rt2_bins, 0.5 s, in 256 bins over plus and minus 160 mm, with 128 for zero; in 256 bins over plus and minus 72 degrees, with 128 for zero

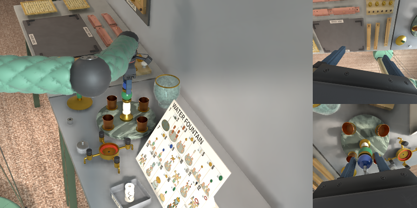R 733 79 181, 0 0 -100, 14 -99 0, 55. L 518 636 477, 0 0 -100, 0 -100 0, 110. Base. Camera 631 -1426 1185, 12 80 -58, 99 -11 5

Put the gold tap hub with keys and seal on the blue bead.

0 125 120 189 128 128 125 128 128 128 128 128 128 128 0 128 128 128
